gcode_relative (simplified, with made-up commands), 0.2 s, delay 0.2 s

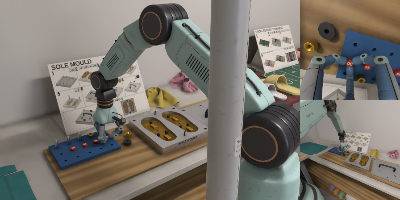R 551 115 27, 0 0 -100, 26 96 0, 14, tips 0 -16 132, 13 7 132, -13 7 132. Base. Camera -297 527 657, 73 -53 -44, -58 -82 3

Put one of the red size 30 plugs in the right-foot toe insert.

G91 G1 X0.0 Y0.0 Z7.3 A0.0 B0.0 C0.0 S0.4
